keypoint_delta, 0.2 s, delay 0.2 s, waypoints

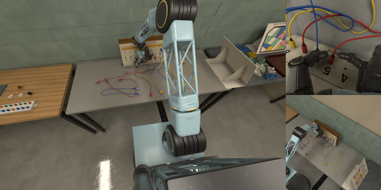R 33 706 852, 24 94 23, -91 30 -30, 28, tips 0 -27 159, 30 124 158, 0 25 160, -30 121 160. Base. Camera 781, 0 85 53, 100 0 0

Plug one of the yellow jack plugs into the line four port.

R519468470500507468504501492t500500499i500501499m500500500r500503497 B500500500
